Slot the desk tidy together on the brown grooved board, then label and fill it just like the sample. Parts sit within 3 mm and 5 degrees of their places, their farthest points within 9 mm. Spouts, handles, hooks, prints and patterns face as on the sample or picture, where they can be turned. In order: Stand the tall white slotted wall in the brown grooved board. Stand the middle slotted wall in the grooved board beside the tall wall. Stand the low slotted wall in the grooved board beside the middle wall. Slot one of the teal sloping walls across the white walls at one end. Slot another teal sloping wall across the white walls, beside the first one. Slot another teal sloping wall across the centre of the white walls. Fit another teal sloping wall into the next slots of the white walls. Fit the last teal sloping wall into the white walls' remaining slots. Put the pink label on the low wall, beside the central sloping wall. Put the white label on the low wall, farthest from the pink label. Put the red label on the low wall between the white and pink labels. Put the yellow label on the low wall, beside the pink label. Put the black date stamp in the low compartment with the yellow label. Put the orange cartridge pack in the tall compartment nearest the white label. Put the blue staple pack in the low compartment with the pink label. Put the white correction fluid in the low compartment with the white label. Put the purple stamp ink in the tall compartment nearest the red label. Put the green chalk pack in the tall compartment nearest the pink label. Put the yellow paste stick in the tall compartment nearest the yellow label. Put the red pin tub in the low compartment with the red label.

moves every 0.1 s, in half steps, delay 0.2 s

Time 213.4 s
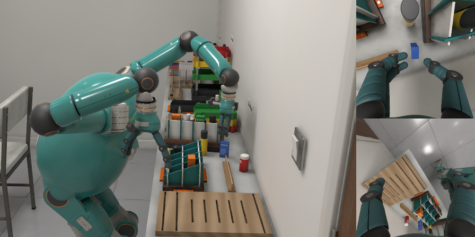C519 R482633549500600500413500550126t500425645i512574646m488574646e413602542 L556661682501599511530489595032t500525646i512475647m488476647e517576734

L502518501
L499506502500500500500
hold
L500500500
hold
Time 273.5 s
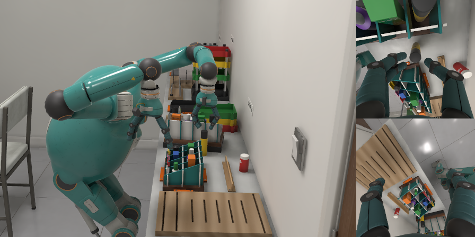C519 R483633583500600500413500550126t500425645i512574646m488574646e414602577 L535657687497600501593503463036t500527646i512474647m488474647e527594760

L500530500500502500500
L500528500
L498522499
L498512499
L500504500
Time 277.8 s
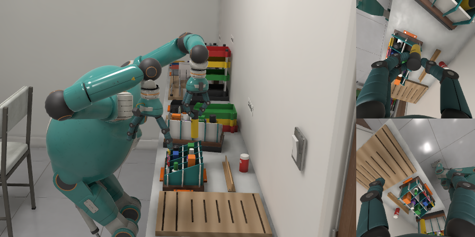C519 R483633583500600500413500550126t500425645i512574646m488574646e414602577 L522635662497600500592503540020t500518645i512480647m488481646e514579735

L495518489497494501500
L499516497499498502500
L500506500
hold
hold
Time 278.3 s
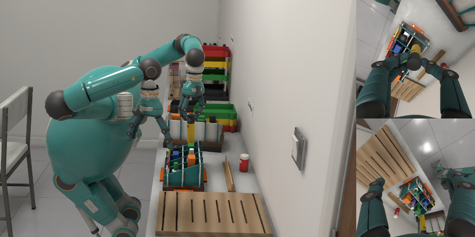C519 R483633583500600500413500550126t500425645i512574646m488574646e414602577 L520638657497600499587503549020t500518645i512480647m488481646e513579732

L502504501499498502500
L503512502499498504500
L503528502499498504500
L501544498
L500552500
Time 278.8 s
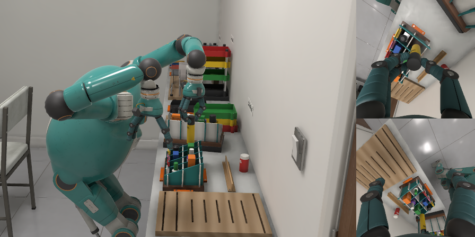C519 R483633583500600500413500550126t500425645i512574646m488574646e414602577 L520639658495600499586505550020t500518645i512480647m488481646e514580733

L500554500
L500554500
L500552500
L500544500
L500532500
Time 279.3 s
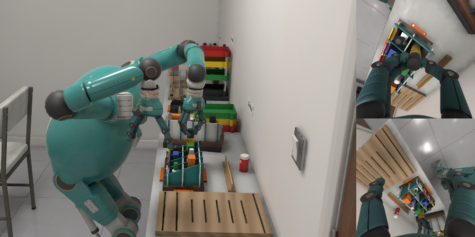C519 R483633583500600500413500550126t500425645i512574646m488574646e414602577 L520655658495600499586505551020t500518645i512480647m488481646e518587732

L500522500
L500514500
L500506500
hold
L500500500
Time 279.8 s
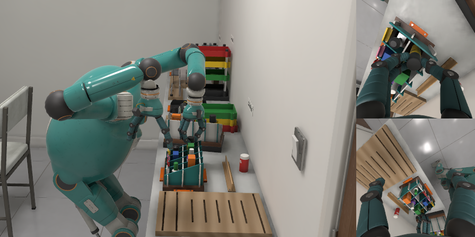C519 R483633583500600500413500550126t500425645i512574646m488574646e414602577 L520661658495600499586505551020t500518645i512480647m488481646e519590732

hold
Lt500489496i500512496m500509497
L500502500t500491497i500510497m500507498
L500504500t500493498i500508497m500506498
Lt500495499i500507498m500505499
Lt500496499i500505498m500503499
Lt500498500i500502500m500501500
Lt500500499i500499500m500499500
Lt500502500i500498500m500498500
Lt500503500i500497500m500497500
Lt500502500
hold
Lt500502500
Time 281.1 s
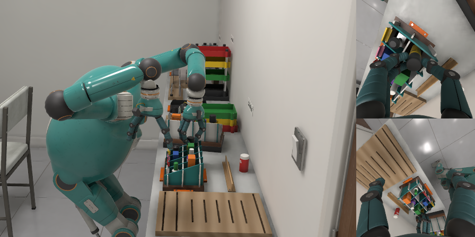C519 R483633583500600500413500550126t500425645i512574646m488574646e414602577 L520661658495600499586505551027t500521646i512477647m488478647e519590732

L500498500i500501500m500501500
L500488500
L500476500
L500466500
L502462501
L506454509499498497500
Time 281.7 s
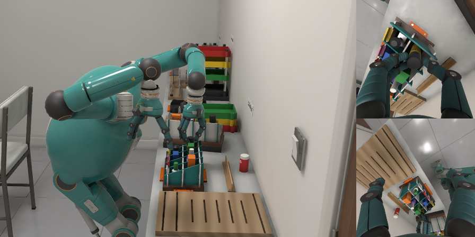C519 R483633583500600500413500550126t500425645i512574646m488574646e414602577 L520658658495600498586505551028t500523646i512478647m488478647e518588732

L513448521t500503500i500497500m500496500
L524444543499494497500t500507500i500494500m500493500
L539448564499492494500
L547462580498490492500
L551482589498490492500e506478584
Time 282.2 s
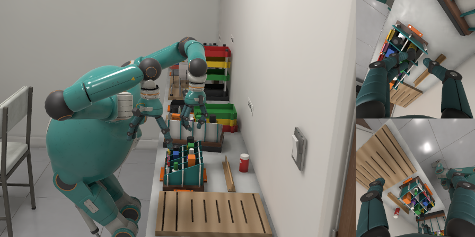C519 R483633583500600500413500550126t500425645i512574646m488574646e414602577 L524644664497600498584503553036t500527646i512474647m488474647e518581742

L553494593499490494500e504486587
L554498592499490494500
L554500592500490493500
L554500592500492493500
L554500592500492493500
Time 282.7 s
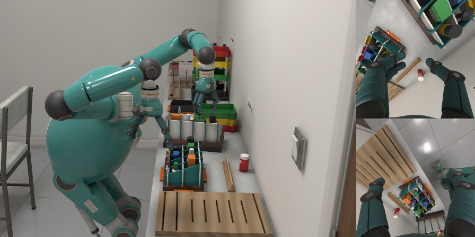C519 R483633583500600500413500550126t500425645i512574646m488574646e414602577 L539641689505600496579499561041t500530646i512472647m488471647e519578766

L554500592500490493500
L554500592500490493500
L554500592500490493500
L554500592502490494500
L552500588502490494500e482506553
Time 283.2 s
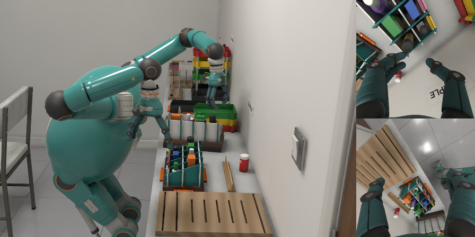C519 R483633583500600500413500550126t500425645i512574646m488574646e414602577 L552641711511599496574495567041t500530646i512472647m488471647e517580783

L546504579500490493500
L538508566500492493500
L528516545501494496500
L517516526
L506510509
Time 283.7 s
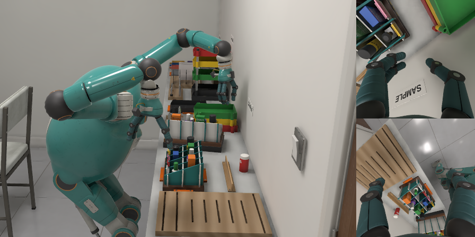C519 R483633583500600500413500550126t500425645i512574646m488574646e414602577 L566642735518598497567490574041t500530646i512472647m488471647e513583798

L501504503501500498500
hold
hold
hold
hold
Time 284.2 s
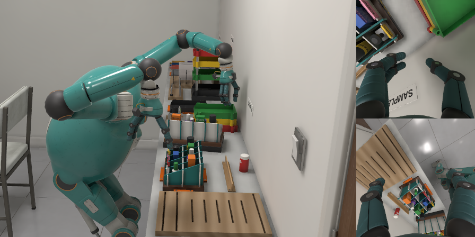C519 R483633583500600500413500550126t500425645i512574646m488574646e414602577 L568644738518598498566489574041t500530646i512472647m488471647e513584799

L501498498
hold
hold
L498500499
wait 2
B500499500
B500496500
B499493500
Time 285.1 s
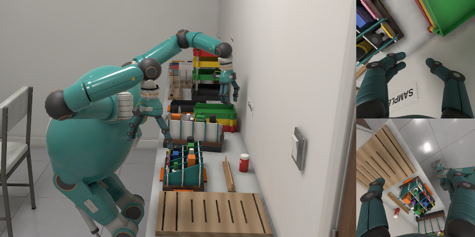C519 R483633583500600500413500550126t500425645i512574646m488574646e414602577 L567644737518598498566489574041t500530646i512472647m488471647e513584799

B499489500
B498485500
B498481501
B498478501
L501500498 B498476500
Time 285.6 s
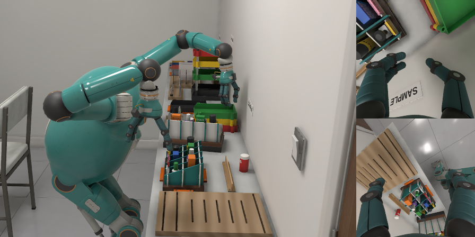C519 R482633578500600500413500550126t500425645i512574646m488574646e413602570 L567644732518598498566489574041t500530646i512472647m488471647e512584792

B497473500
B497470501
B497468501
B496466500
B496464500
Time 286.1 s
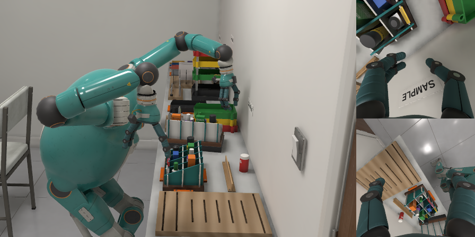C519 R481633563500600500413500550126t500425645i512574646m488574646e412602555 L565644718519598498566489574041t500530646i512472647m488471647e510584777

B496463501
B496462501
B496462501
B497462501
B497462500
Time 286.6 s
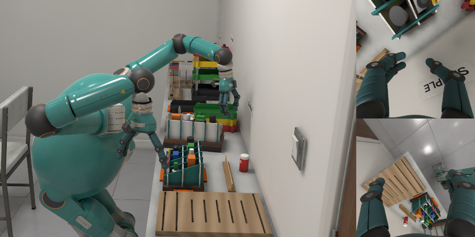C519 R479633543500600500413500549126t500425645i512574646m488574646e410602534 L563644698518598498566489574041t500530646i512472647m488471647e507584757

B496462500
B496463501
B496465501
B496467501
B497469500
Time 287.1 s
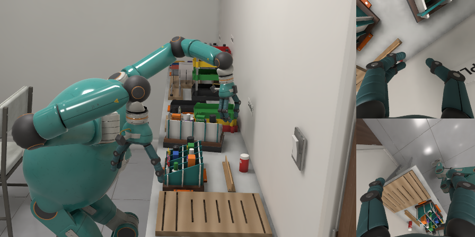C519 R477633522500600500413500549126t500425645i512574646m488574646e408602514 L561644677519598498566489575041t500530646i512472647m488471647e505584737

B497471500
B498473500
B498476501
B498480501
B498483500
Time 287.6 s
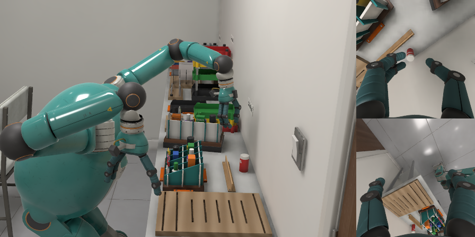C519 R476633508500600500413500549126t500425645i512574646m488574646e407602501 L559644663519598498566489575041t500530646i512472647m488471647e504584724

B498487500
B499490500
B500494500
hold
hold
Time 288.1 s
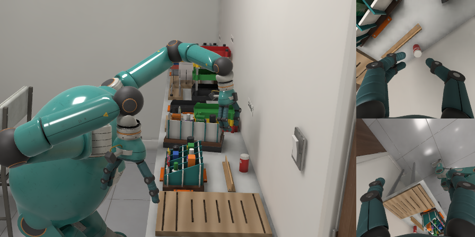C519 R475633499500600500413500549126t500425645i512574646m488574646e406602492 L558644654519598498566489575041t500530646i512472647m488471647e503584715

hold
hold
hold
L507508497
L514516497
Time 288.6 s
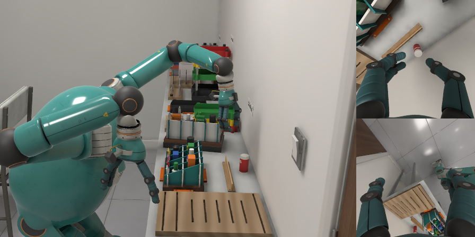C519 R475633499500600500413500549126t500425645i512574646m488574646e406602492 L558644654519598498566489575041t500530646i512472647m488471647e503584715

L525528495
L536540493
L544550491500502500500
L547556491
L541554493
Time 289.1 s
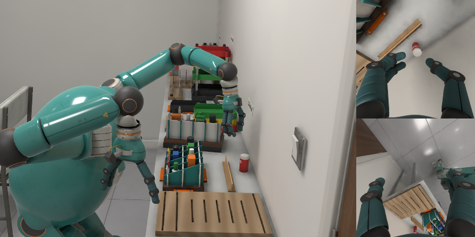C519 R475633499500600500413500549126t500425645i512574646m488574646e406602492 L565651652518598498566489575041t500530646i512472647m488471647e508589710

L528548495
L514538497
L503526499500500500500
L500512500
hold
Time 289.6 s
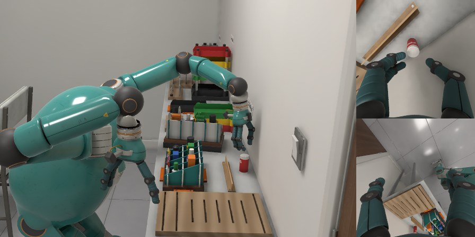C519 R475633499500600500413500549126t500425645i512574646m488574646e406602492 L573663651518598498566489574041t500530646i512472647m488471647e512595707

L500500500
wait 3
L499500502
L501500503
hold
hold
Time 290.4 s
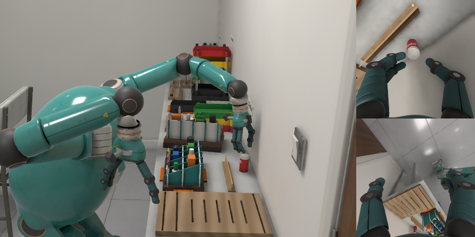C519 R475633499500600500413500549126t500425645i512574646m488574646e406602492 L572665651518598498566489574041t500530646i512472647m488471647e512596707

hold
L499510497500498500500
L498518496
L499526497500498500500
L499528497
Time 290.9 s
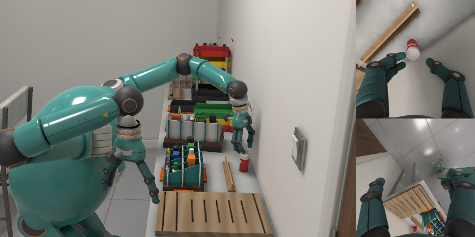C519 R475633499500600500413500549126t500425645i512574646m488574646e406602492 L572667651518598498566489575041t500530646i512472647m488471647e513596707

L499526497
L500522500
L500512500
L500504500
hold
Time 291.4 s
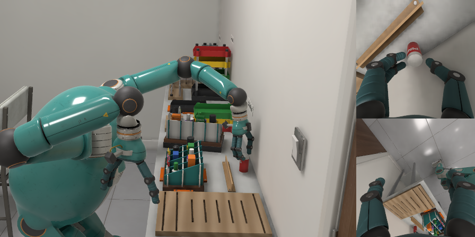C519 R475633499500600500413500549126t500425645i512574646m488574646e406602492 L572673650518598498565489575041t500530646i512472647m488471647e514599706

Lt500495500i500505500m500504500
Lt500494500i500506500m500505500
Lt500494500i500506500m500505500
Lt500494500i500506500m500505500
Lt500494500i500506500m500505500
Lt500499499i500502499m500505500
Lt500497499i500503499m500501500
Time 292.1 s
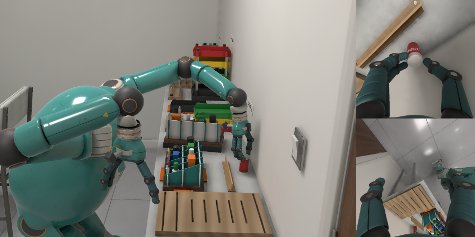C519 R475633499500600500413500549126t500425645i512574646m488574646e406602492 L572673650518598498565489575030t500524646i512477647m488476647e514599706

Lt500493498i500506498m500503499
Lt500489497i500508498m500505498
Lt500487496i500510497m500507498
hold
L500494500t500489496m500507498
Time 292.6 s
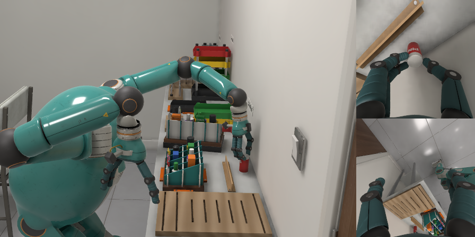C519 R475633499500600500413500549126t500425645i512574646m488574646e406602492 L572673650518598498565489575027t500522646i512478647m488478647e514599706

L500486500
L500482500
L500484500e498488496
Le498488496
L500498500
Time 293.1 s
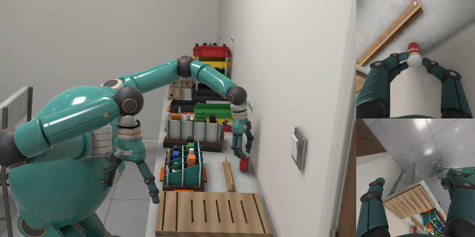C519 R475633499500600500413500549126t500425645i512574646m488574646e407602492 L572670650518598498565490575026t500522645i512478647m488478647e513597706

hold
hold
L500486500
L501468498
L501444498500498500500
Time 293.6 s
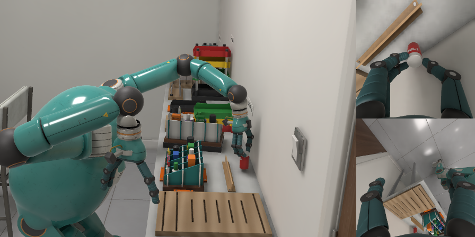C519 R475633499500600500413500549126t500425645i512574646m488574646e406602492 L572669651518598498565489575026t500522645i512478647m488478647e513596706

L500426500500496500500
L497408501500494500500
L491400499500494500500
L465408488502494501500
L436428481502494501500
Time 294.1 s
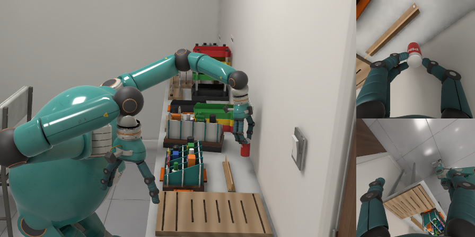C519 R475633499500600500413500549126t500425645i512574646m488574646e406602492 L572650650518598498563490577026t500522645i512478647m488478647e510588705

L411460474500494500500
L398486472500494500500e469466520
L394498472e471468514
L392500471499496502500
L393502469499494502500
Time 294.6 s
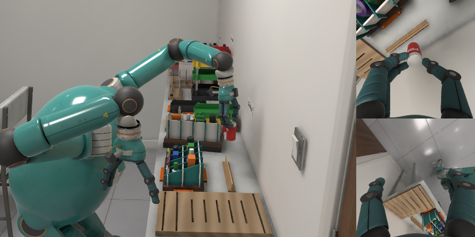C519 R475633499500600500413500549126t500425645i512574646m488574646e406602492 L551637644519598500558489580026t500522645i512478647m488478647e502578709

L395500470501494503500
L394500472502496501500
L394502472500496500500e496488488
L395510470499494502500t500490497i500511497m500508497e501488481
L404522474501494503500e500482471
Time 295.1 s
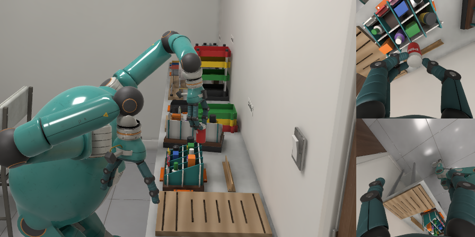C519 R475633499500600500413500549126t500425645i512574646m488574646e406602492 L525637637519598501555489583026t500522645i512478647m488478647e498573709

L437544482501496503500e506492473
L472562491499496502500
L492556497
L500538500
L500518500
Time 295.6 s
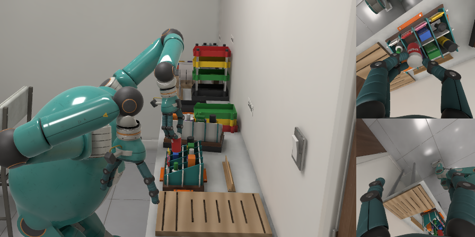C519 R475633499500600500413500549126t500425645i512574646m488574646e407602492 L504648631519598502551489585026t500522646i512478647m488479646e500572702

L500506500
hold
hold
L502504497499498504500
L503510495498496506500
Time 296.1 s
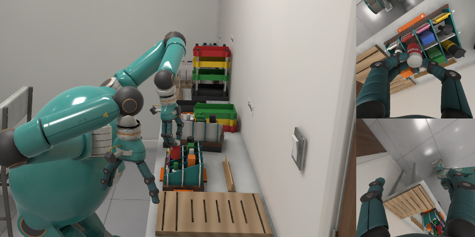C519 R475633499500600500413500549126t500425645i512574646m488574646e407602492 L504651631518598502551489585026t500522646i512478647m488479646e501573702

L503528495499496504500
L501544498
L500552500
L500552500
L500546500
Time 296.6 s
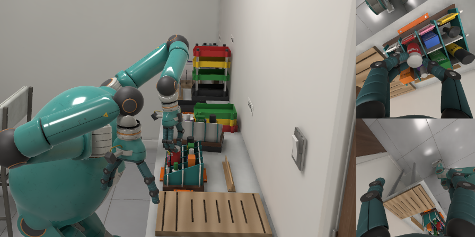C519 R475633499500600500413500549126t500425645i512574646m488574646e407602492 L505658631515599502549491587026t500522646i512478647m488479646e504576700

L500536500e511512488
L500522500
L500514500
L500508500
hold
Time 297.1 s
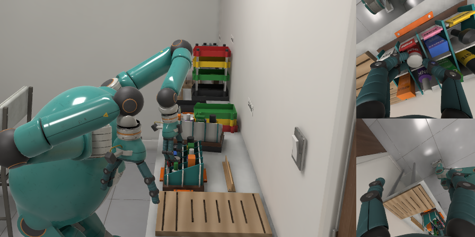C519 R475633499500600500413500549126t500425645i512574646m488574646e407602492 L505669631515599502549491587026t500522646i512478647m488479646e508581697

hold
Lt500492498i500508498m500506499
Lt500493498i500507498m500505499
Lt500494498i500506498m500504499
Lt500496499i500505499m500503499
Lt500498500i500502500m500501500
Lt500501500i500499500m500499500
Lt500502500i500498500m500498500
Lt500504500i500497500m500497500
hold
Lm500498500
Lt500504501m500500499
L502500501m500501500
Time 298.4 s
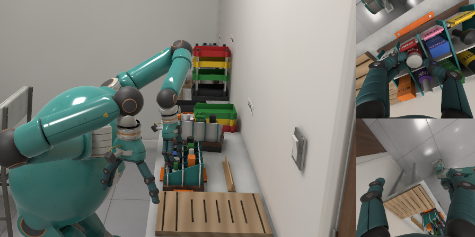C519 R475633499500600500413500549126t500425645i512574646m488574646e407602492 L505669631515599502549491587031t500524645i512475647m488475646e509581697

L502490501t500505501m500501500
L500478500
L497462501
L494450501501500503500t500503499i500496499m500496500
L485436504500500507500t500510499i500488499m500487500
